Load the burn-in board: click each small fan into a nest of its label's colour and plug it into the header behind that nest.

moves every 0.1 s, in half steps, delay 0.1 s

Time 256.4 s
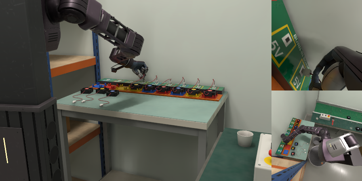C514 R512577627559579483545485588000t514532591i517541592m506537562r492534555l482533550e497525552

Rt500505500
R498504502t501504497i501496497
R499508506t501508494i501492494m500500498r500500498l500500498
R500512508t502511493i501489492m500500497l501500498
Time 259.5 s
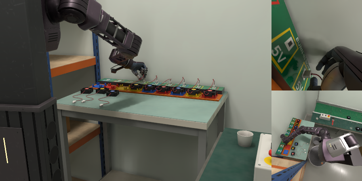C514 R510577628559579483545485588009t515524590i515555592m505536562r492534555l482533549e495524554

R479476504500500500500e512412543
R499484494e512426531
Re508466510
hold
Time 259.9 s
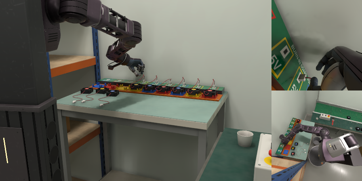C514 R508574629560578483545485588009t514524590i515555592m505536562r492534555l482533550e497512560

hold
hold
hold
R495492497501500506500
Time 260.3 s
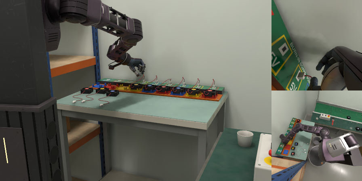C514 R508574629559579483545485588009t514524590i515555592m505536562r492534555l482533550e497512559

R493484494503498515500
R488474489507498526500
R484470487509496535500
R477464483511496539500
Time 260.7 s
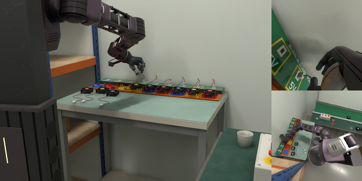C514 R506571628549586486546488588009t514524590i515555592m505536562r492534555l482533550e504509555

R471460480509494538500
R462458474509494538500
R453458468511496539500e539476459
R439456461511496539500
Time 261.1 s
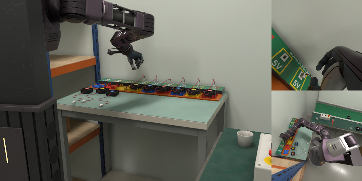C514 R499563624524597494545495589009t514524590i515555592m505536562r492534555l482533550e512505547

R426452454507496534500
R413452448505496527500e518478479
R405458444503498517500e511464496
R399464443502498511500e496454518
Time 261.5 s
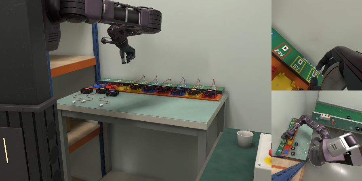C514 R484554614503600499543499590009t514524590i515555592m505536562r492534555l482533550e516500542

R399470443e482442537
R401480445e468426555
R408490449
R431500459e454432554
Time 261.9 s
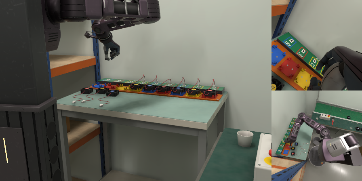C514 R464549603500600501542500591009t514524590i515555592m505536562r492534555l482533550e511487551

R451506470e456444544
R476506485498502498500
R489504494
hold
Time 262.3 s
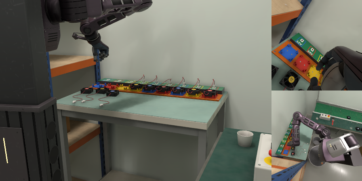C514 R456550598500600500543500590009t514524590i515555592m505536562r492534555l482533550e506480557

hold
hold
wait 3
Rt500499501i500501501
Rt500495507i499508508m500501510
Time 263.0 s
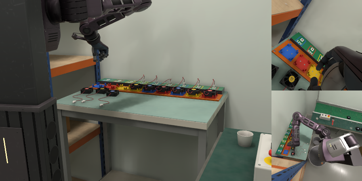C514 R456550598500600500543500590009t514524590i515555592m505536562r492534555l482533550e505480557

Rt500482513i500520513m499510527
Rt500473512i503527510m499534539
Rt499473506i506524504m500550531
Rt498483500i505511500m501539514
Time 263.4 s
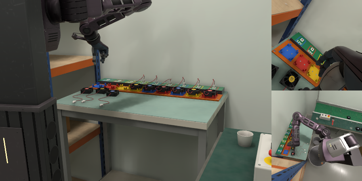C514 R456550598500600500543500590064t514498605i517583605m504566603r492534555l482533550e505480557

Rt498491499i503506499m501523502
hold
hold
R496500499
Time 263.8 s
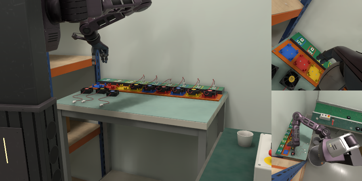C514 R456550598500600500543500590081t512490603i520589604m505589605r492534555l482533550e505480557

R496510499e500510500
R498526500e502526498
R498542500e502542498
R498554500e502552498
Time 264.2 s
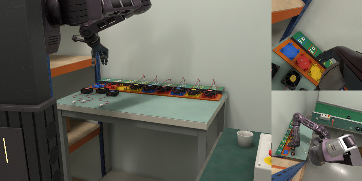C514 R456555598500600500543500590081t512489603i520589604m505589605r492534555l482533550e505485557

R498558500e500556500
R498554500e502552498
R498550500e502550498
R498544498e502546498
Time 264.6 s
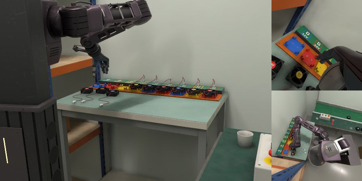C514 R456566599500600500543500590081t512489603i520589604m505589605r492534555l482533550e505496557

R498532498e503536496
R498514500
hold
hold
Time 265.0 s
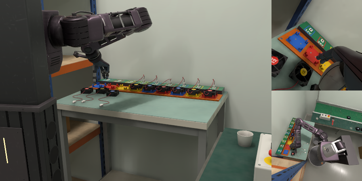C514 R456570599500600500543500590081t512489603i520589604m505589605r492534555l482533550e505501557

hold
hold
hold
R500508502t500507502i500494501m500496500
R501518504t500510502i500486501m500488500e497500504
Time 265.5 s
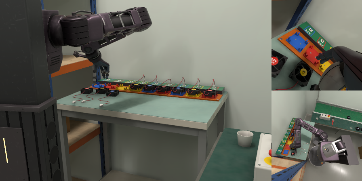C514 R456571599500600500543500590081t512491603i520588605m505588605r492534555l482533550e505501557

R504530511e494498507
R507536516t500505500i500496500m500495500e492504509
R507540516t500503500i500499500m500496500
R507540514t500503500
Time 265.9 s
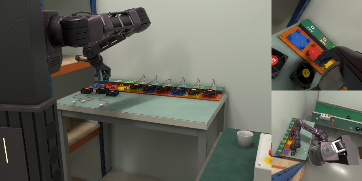C514 R458578601501600500543500590065t512500605i520577605m505578605r492534555l482533550e504502559

R504534511502500502500t500502500i500498500m500499500
R502528509t500508500i500495500m500496499r500500499l501500499
R499520504t500502500i500498500m500498500r499500500l501500500
R500510500t501510500i500495500m500495500r500500499l500500499
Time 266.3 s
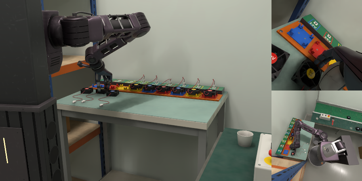C514 R458584604499600500543500590055t512505605i520573605m505574605r492534555l482533549e503507559

R498504498t500498500i500503500m500502500r500500501l500500501
Ri500503500
hold
hold
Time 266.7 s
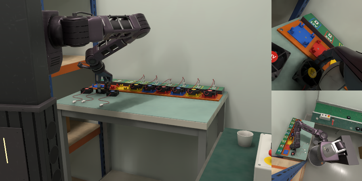C514 R458585603499600500543500590059t512504605i520575605m505576605r492534556l482533550e503507559

hold
Rt500503500i500495500m500495501
hold
Rt500503500m500495500
Rt500503500i500495500m501495500
Rt500503500i500495500m501495500
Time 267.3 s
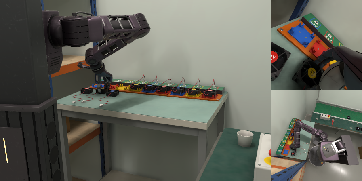C514 R458585603499600500543500590051t512507605i520571605m505570605r492534556l482533550e503507559

Rt500503500i500495500m500495500
Rt500500499i500499500m500499500
Rt501508500i500497500m500497499r500500499l500500499
Rt501517498i499494499m500494498r500500497l500500498
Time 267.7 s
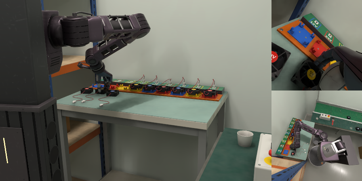C514 R458585603499600500543500590048t512507604i520567606m505567606r492534556l482533550e503507559

Rt501521498i499491499m500491498
R498492500l501500498
R496480497t501521497i499488499m499488498r500500498l501501498
R495460497m499488497r500500498e503470496
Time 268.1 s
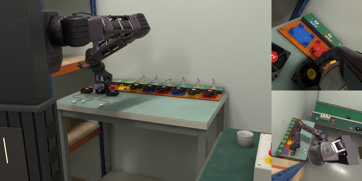C514 R458584603499600500543500590045t513509605i520567605m506567605r492534553l482533548e504506559

R491440494r500500498l500500498e501452496
R473436505i500489498r500500498l500500498e479438512
R445450521e446444536
R461472531r500500498l500500498e458460528
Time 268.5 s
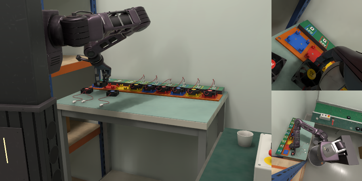C514 R455573604499600500543500590045t513509605i520566606m505566605r492534550l482534545e499496562

R523488527e508480489
R582496519e550494457
R606500511500498500500r500501499l500501499
R606502511e564518437
